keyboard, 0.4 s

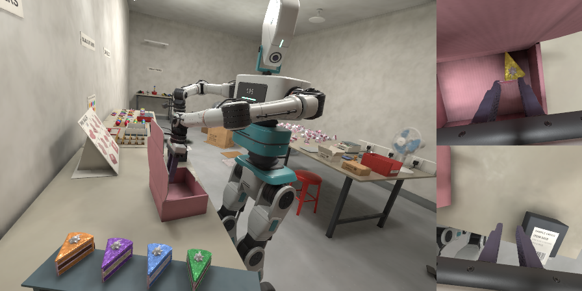R -196 335 1099, 0 100 0, -45 0 89, 29. L -166 422 811, -13 99 -6, -46 -1 89, 37. Base. Camera 1236, 4 29 96, 99 -13 0

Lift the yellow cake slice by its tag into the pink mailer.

L> z13
